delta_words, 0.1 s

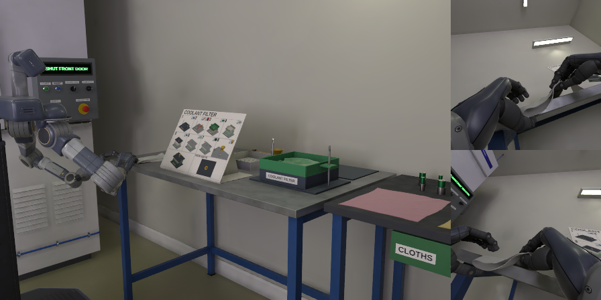R -470 386 1947, 7 22 97, 21 -96 20, 0, tips 15 43 124, 22 52 126, 6 52 126, -13 48 122, -27 49 109. L -535 412 2018, 98 17 13, -16 98 -14, 43, tips 15 -18 125, 21 -77 125, 4 -75 126, -12 -77 122, -28 -78 109. Base. Camera 1270, 0 17 99, 100 1 0

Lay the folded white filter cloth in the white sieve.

R right 0 tipaway 0t506544471i497473485m499486492r500501500l500500500 L left 1 up 6 near 1 close 9t500495500i500505500m500506500r500505500l500506500 B500500500
